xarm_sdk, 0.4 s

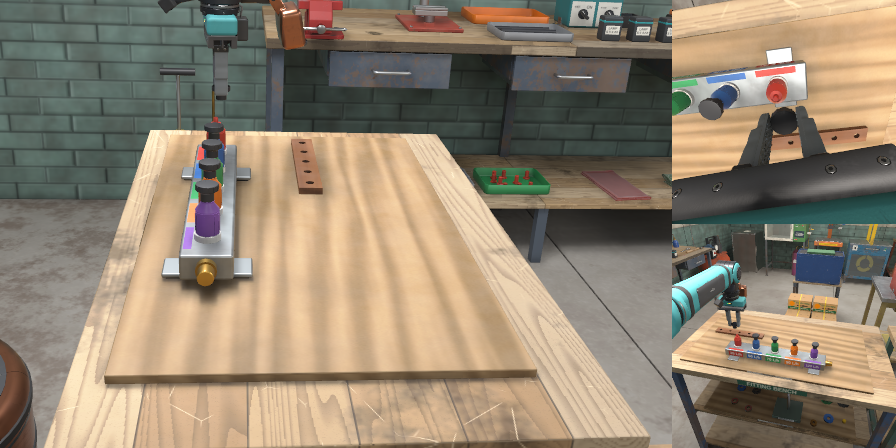R 661 74 176, 0 0 -100, -16 99 0, 28. Camera 788 -1309 525, 5 92 -40, 100 -4 5
arm.set_servo_cartesian([661.2, 74.4, 175.6, 179.9, -0.1, -170.7])
arm.set_gripper_position(217)

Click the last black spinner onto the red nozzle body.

arm.set_servo_cartesian([654.3, 62.5, 152.6, 180.0, -0.1, -176.2])
arm.set_gripper_position(132)
